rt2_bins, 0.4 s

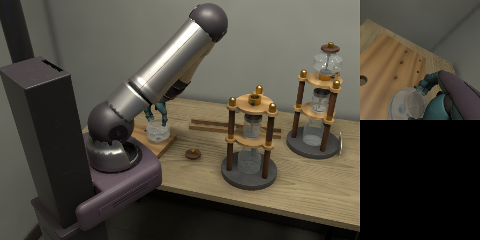R 404 261 115, 1 0 -100, -13 99 0, 52, tips 15 12 124, 24 79 125, 6 79 125, -10 40 65, -22 39 59. Base. Camera -327 -701 848, 56 64 -52, 74 -68 -3

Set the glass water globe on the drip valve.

0 127 127 148 128 128 128 162 128 136 126 128 122 127 128 122 127 128 128 126 129 129 127 128 128 128
